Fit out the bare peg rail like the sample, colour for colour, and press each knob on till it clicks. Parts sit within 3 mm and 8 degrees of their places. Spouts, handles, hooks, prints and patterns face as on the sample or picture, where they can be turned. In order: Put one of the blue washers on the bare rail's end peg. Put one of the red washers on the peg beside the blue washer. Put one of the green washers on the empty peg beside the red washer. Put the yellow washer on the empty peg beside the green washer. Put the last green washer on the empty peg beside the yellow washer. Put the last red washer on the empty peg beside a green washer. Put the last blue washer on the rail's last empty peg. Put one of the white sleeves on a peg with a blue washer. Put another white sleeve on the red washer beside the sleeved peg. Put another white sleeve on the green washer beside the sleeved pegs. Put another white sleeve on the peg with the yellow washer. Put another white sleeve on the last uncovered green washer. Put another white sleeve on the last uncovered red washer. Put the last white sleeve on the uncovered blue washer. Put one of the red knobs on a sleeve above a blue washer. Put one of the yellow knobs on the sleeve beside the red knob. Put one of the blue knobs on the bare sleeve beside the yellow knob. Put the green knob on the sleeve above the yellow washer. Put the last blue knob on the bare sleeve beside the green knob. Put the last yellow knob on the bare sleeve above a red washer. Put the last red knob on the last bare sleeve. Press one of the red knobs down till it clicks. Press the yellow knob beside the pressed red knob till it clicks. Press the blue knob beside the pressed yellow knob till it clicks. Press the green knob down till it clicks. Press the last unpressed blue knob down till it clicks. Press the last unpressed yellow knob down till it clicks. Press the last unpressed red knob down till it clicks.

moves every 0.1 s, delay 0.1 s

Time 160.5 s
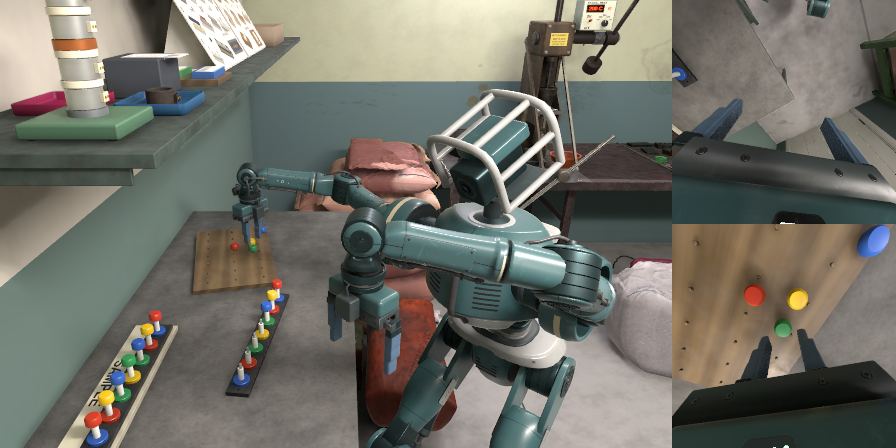C524 R431676621499600500561500579037e506631619 L510633423500600500570500429110e583593415

R500500500500500499500
hold
R499504500
R499508500
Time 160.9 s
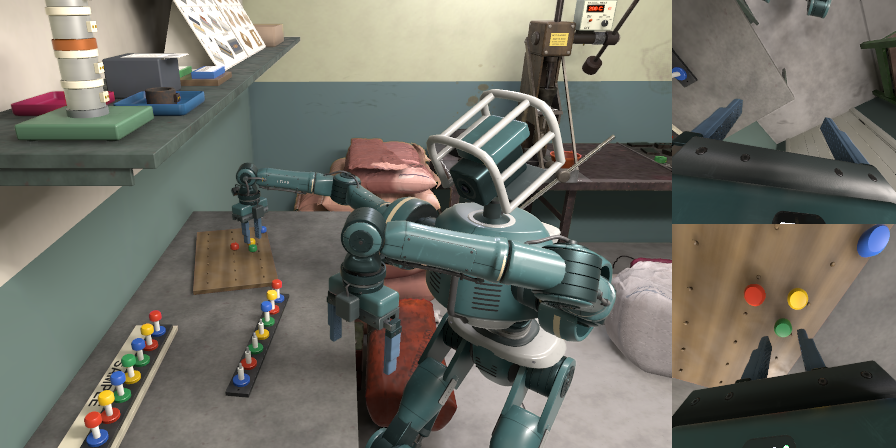C524 R431676621500600500561500579037e505631618 L510633423500600500570500429110e583593415

R498514500
R499518501
R500516501
R500511500
